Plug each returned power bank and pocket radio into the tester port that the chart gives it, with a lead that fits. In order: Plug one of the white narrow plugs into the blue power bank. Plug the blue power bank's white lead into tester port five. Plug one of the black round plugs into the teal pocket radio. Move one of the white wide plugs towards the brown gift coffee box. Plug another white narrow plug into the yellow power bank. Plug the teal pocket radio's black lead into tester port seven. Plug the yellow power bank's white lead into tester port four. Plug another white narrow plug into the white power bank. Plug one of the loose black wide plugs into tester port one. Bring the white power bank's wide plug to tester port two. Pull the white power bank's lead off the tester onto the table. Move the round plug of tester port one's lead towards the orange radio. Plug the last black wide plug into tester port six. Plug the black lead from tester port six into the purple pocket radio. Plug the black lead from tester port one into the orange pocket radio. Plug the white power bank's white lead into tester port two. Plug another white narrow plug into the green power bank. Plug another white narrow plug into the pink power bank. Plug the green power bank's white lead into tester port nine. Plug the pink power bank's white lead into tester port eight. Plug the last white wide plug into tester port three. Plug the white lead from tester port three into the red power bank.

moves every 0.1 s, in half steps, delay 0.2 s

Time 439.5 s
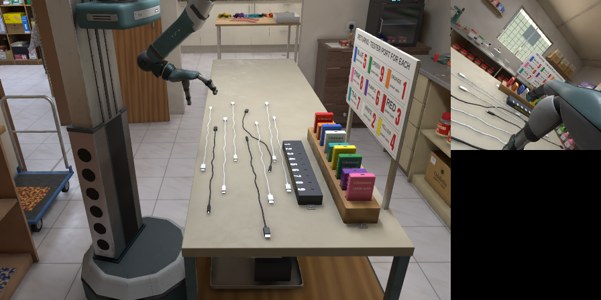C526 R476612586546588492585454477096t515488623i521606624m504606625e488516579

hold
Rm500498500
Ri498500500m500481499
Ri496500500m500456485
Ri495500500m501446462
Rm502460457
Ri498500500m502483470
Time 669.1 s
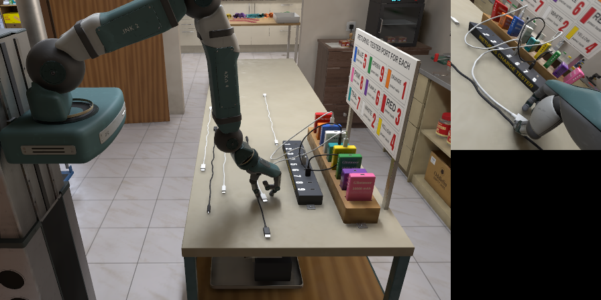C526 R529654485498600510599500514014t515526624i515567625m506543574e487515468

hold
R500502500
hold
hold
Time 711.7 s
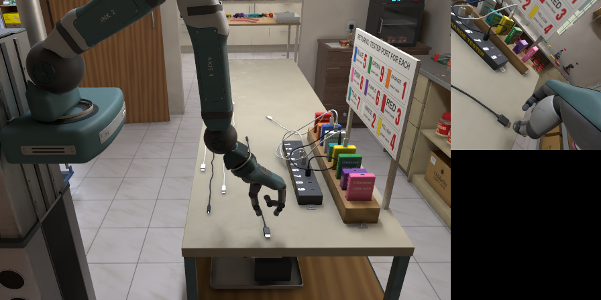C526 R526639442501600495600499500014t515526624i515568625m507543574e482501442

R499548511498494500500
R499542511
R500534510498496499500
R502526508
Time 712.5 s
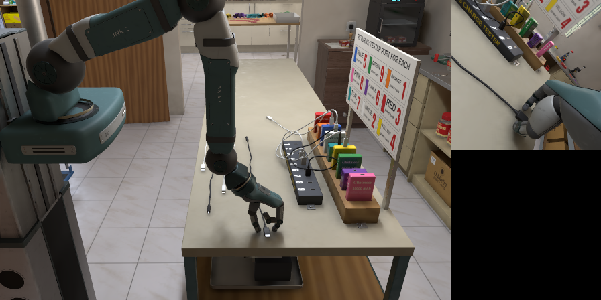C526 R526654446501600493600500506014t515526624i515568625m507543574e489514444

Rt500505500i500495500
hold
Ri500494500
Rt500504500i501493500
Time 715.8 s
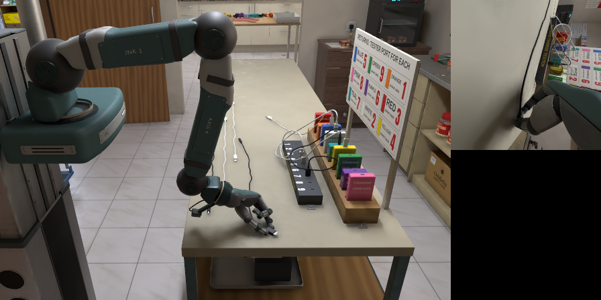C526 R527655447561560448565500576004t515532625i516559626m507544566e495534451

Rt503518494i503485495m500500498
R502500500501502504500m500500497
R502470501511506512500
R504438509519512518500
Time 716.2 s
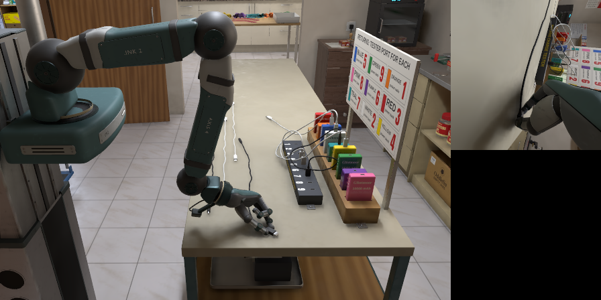C526 R527655447560561448566500575003t515533624i516559626m507544565e495533451

R502418533527512516500
R498416556532510513500
R498418573533508508500
R497422579533506508500
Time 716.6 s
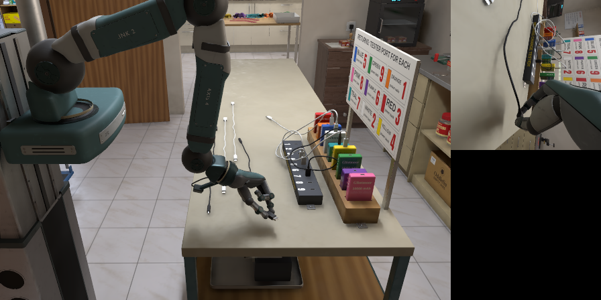C526 R527640454549576457571494570003t515534624i517559626m507544563e488511454

R498424581531506509500
R498426583531506509500
R499428585531506509500
R501432588532506511500
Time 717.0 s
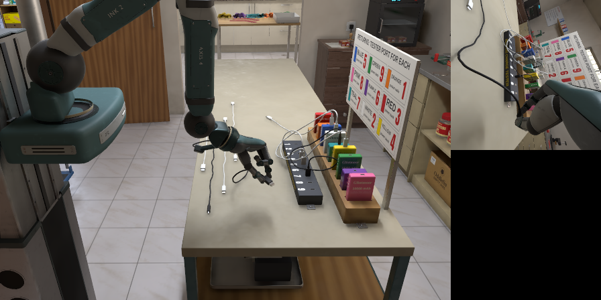C526 R526624471542587474575482563003t515534624i517559626m507544563e475494462

R507440593532506511500
R512450598530504511500
R519464602528504512500
R525476607526504512500
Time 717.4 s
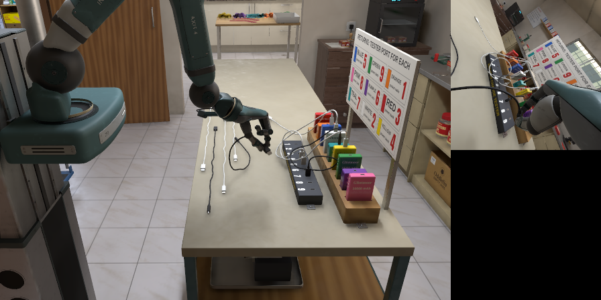C526 R527611491534594493580475555003t515534624i517559626m507544563e464484467

R529488608524504513500
R531492608524504513500t504517494m500501499
R531494608522504513500
R531494608522504513500
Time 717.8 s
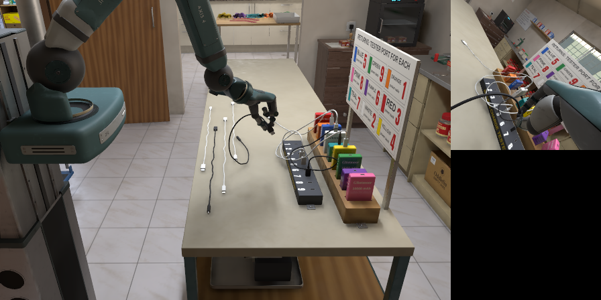C526 R533608515525596510584474548003t516534624i517559626m507545563e463485474

R531494608522506513500
R531494606522506513500
R532494605522508513500
R538492602520510514500
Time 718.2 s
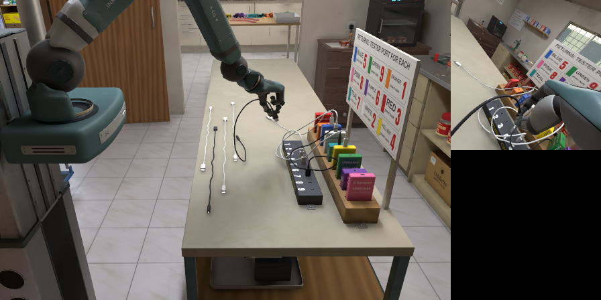C526 R540606538516596524589476540003t517534624i517559626m507545563e465492483

R554488585520514516500
R568486566522520515500
R573508535522524515500
R568538510520524514500
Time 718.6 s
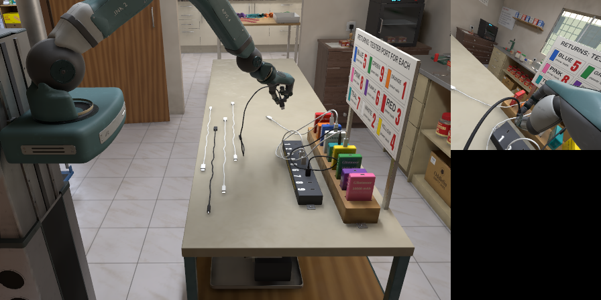C526 R551604557508593537595482527003t517534624i517559626m507545563e469501489

R551560498515520511500
R532568496513516509500
R519568495512514507500
R515564494512512505500
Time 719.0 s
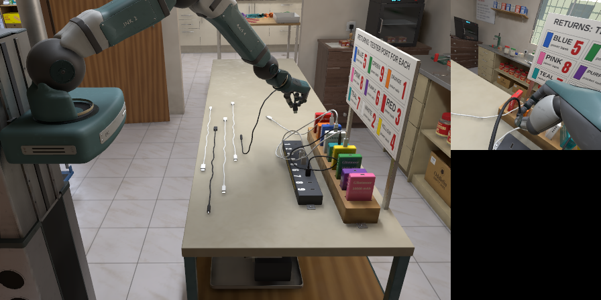C526 R561615560505588546599489510003t517534624i517559626m507545563e476515492

R515562494510512506500
R513562495510512506500
R511560495510510506500
R509552496507510504500
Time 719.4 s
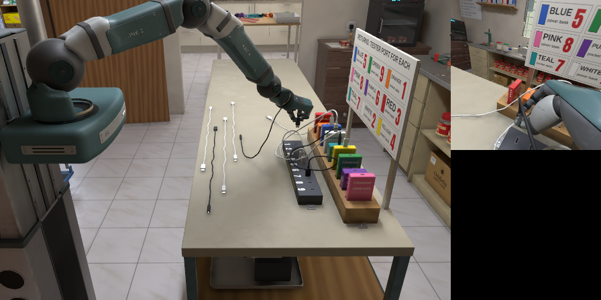C526 R564628559505585553600494501003t517534624i517559626m507545563e480526493

R507530496505506503500t500515495i502482493
R503510497
hold
hold
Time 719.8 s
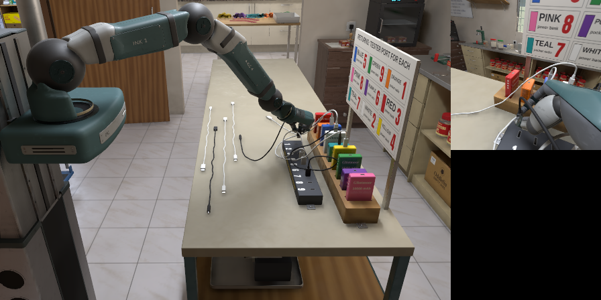C526 R566635559505583556600496496003t516534624i517559626m507545563e481533493

R500500500
hold
hold
hold
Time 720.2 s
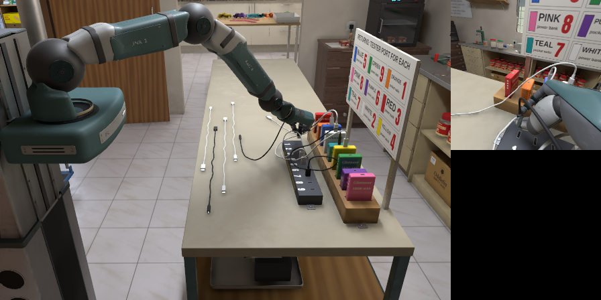C526 R566635559505583556600496496003t515534624i517559626m507545563e481533493

hold
hold
R489516497500498498500
R480530495499496496500t502517495i503481493
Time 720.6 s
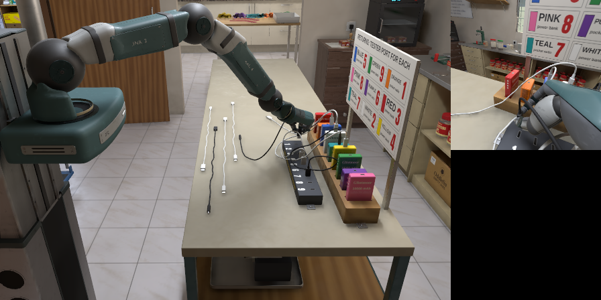C526 R565635559505583556600496496003t515534624i517559626m507545563e481533493

R487528497
R498516499t502517494
R500508500t502518494i500481493
R500504500
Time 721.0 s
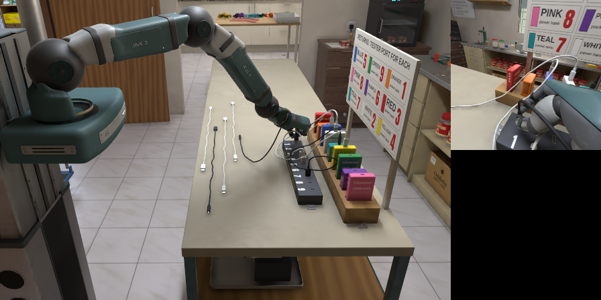C526 R563641558506583555600494498003t514533624i520558626m507545563e481536494

R500504500
hold
R500504500500500500500
hold
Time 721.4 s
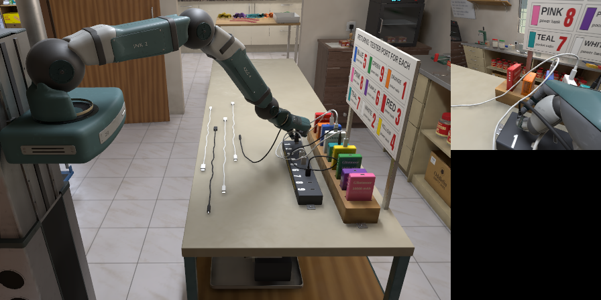C526 R563641559506583555600494498003t513534624i516558626m507545563e481536494

hold
hold
R500502498
R500498498
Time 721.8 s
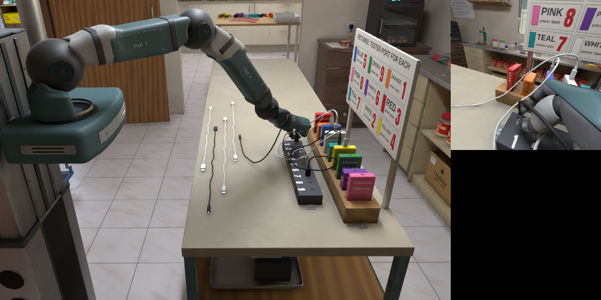C526 R563641559506583556600494498003t513534624i516558626m507545562e481537494

R500498498
R498498499
R498500499
R500502500
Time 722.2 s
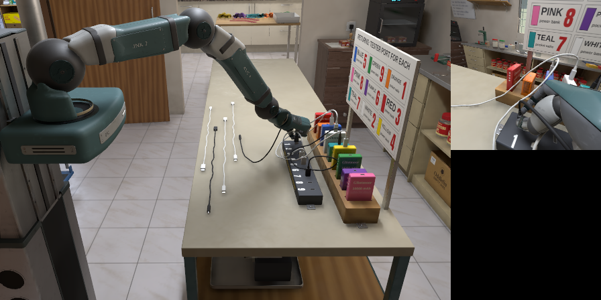C526 R563641558506583555600494498003t513534624i516558626m507545562e481536494

R500504500
R500504500
R500504500
hold
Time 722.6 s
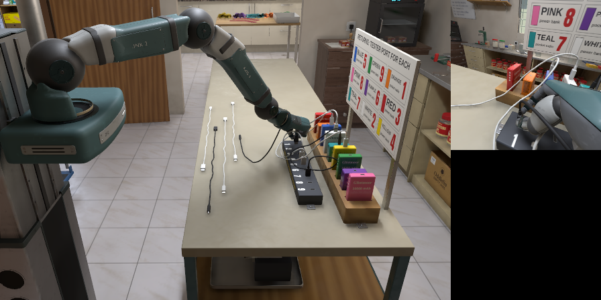C526 R563641559506583556600494498003t513534624i516558626m507545562e481536494

hold
R500500498
R500498498
R502498500
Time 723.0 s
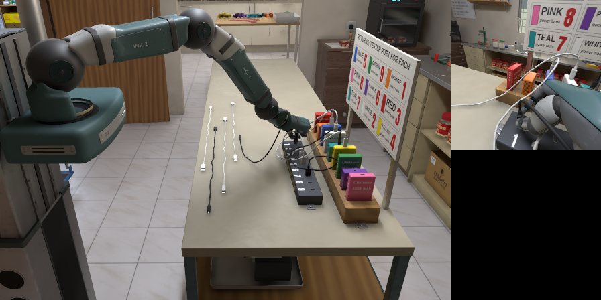C526 R563641559506583555600494498003t513534624i516558626m507545562e481536494

hold
R502500500
R502502500
R500504500
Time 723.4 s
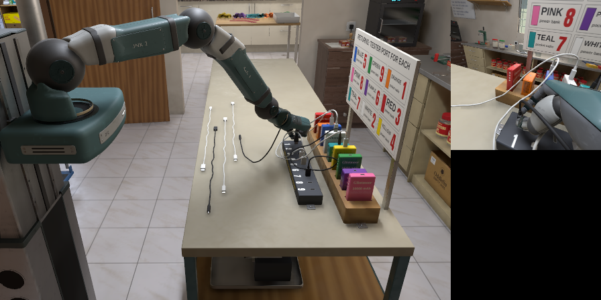C526 R563641559506583555600494498003t513534624i516558626m507545562e481536494

R500506500
hold
hold
Rt503516495i503483494
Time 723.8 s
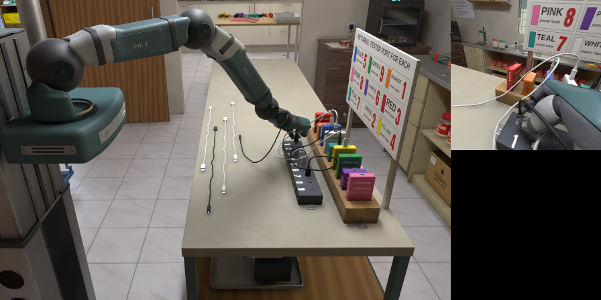C526 R563641559506583556600494498003t514533624i516558626m507545562e481537494

R500504498502502500500t503513496i502486495
R499504494512508499500t502511497i501487496
R498504490522514499500t501510497i500488496
R498504492516510500500t502510498i501489497
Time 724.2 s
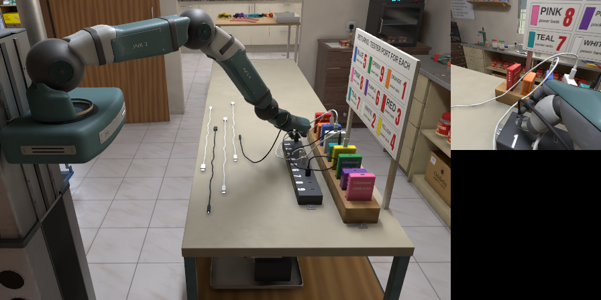C526 R563641558508581558600494495004t514533625i516558626m507545562e481537494

R500504498506504500500t502509498i502490497
Ri502490497m499500501
hold
Rm500499502
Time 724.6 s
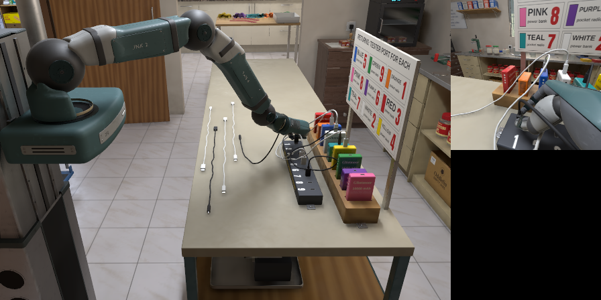C526 R563641558511576564599494490004t515532625i517558626m507545563e482537494

Rt501509498
Ri501491497
Rt502516495i502484494m500500502
Rt503527490i504475489
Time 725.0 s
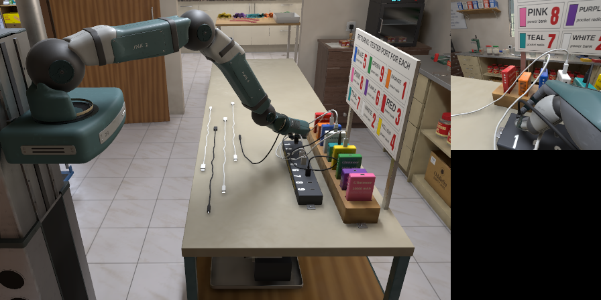C526 R563641558511576564599494490004t515532625i517558626m507544564e482537494

Rt504534485i506468483m499500500
R500504500502502501500m500500498
R500504500499500502500
R500506502492496502500m500501498
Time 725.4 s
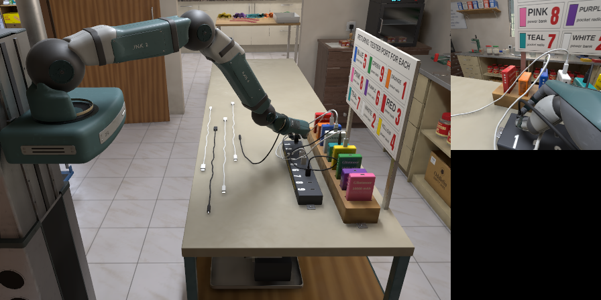C526 R563641558511576564599495489002t514533625i516557626m506544565e482537494

R500508502486492501500
R500510502484490502500
R500512502488492501500
hold
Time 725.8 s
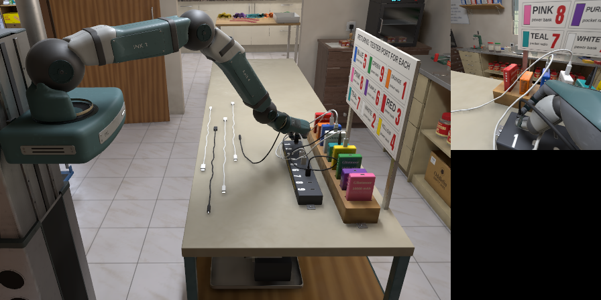C526 R563642558508581558600495494003t515533625i516557626m506545563e482537494

hold
hold
R500514498499500502500t504536483i507465481
R500518498497498503500t505537482i508464480
R498520499492496502500
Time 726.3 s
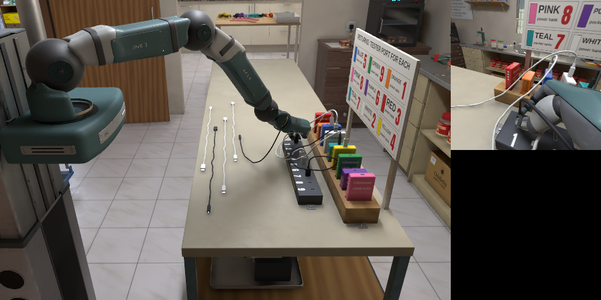C526 R563642558507582557600495496003t515533625i516557626m506546563e482538494

R498520499490494502500
R498520500492494502500
hold
hold
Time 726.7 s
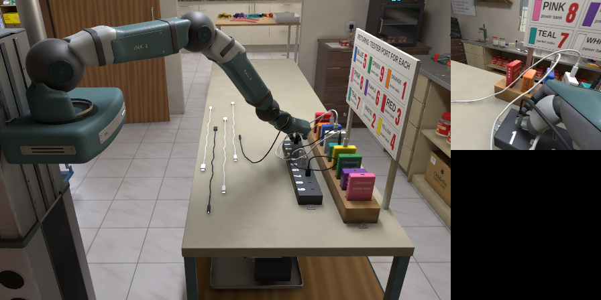C526 R563643558505585553600495499003t516534625i516557626m506545563e482538494

hold
R498518500
R498522500
hold
hold
